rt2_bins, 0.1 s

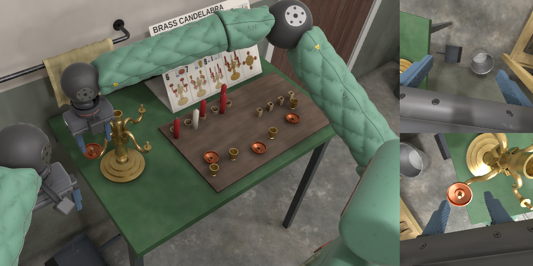R 703 272 208, 1 -4 -100, -4 -100 4, 60. L 498 471 300, 0 0 -100, 0 100 0, 110. Base. Camera 21 532 1019, 50 -46 -74, -62 -79 7

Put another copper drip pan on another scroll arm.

0 123 111 129 128 128 128 115 128 128 128 128 128 128 0 128 128 128
